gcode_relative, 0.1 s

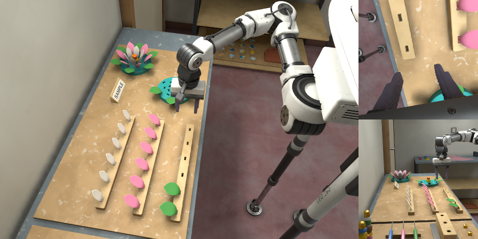R 587 -92 903, -2 4 -100, 100 6 -2, 54. Base. Camera 534 580 1652, 7 -63 -77, -99 -16 4

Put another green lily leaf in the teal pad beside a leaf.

G91 G1 X-0.3 Y26.9 Z0.4 A0.3 B0.1 C9.5 S54.0
